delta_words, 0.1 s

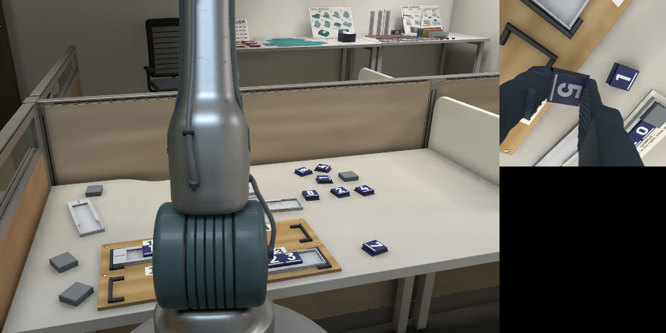R -79 460 908, -6 99 10, -58 -12 81, 35. Base. Camera 532, 0 38 93, 100 0 0

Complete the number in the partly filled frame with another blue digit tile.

R left 32 down 8 near 43 tipnear 1 cw 13 close 8 B500500500
